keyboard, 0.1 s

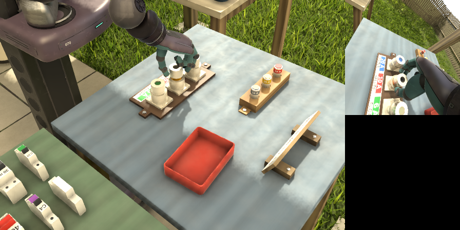R -17 588 757, -1 100 0, 91 0 42, 41, tips 15 19 124, 24 75 125, 6 75 125, -10 40 66, -21 39 60. Camera 659, -3 71 71, 100 5 0

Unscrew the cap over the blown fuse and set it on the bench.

> e12 x1
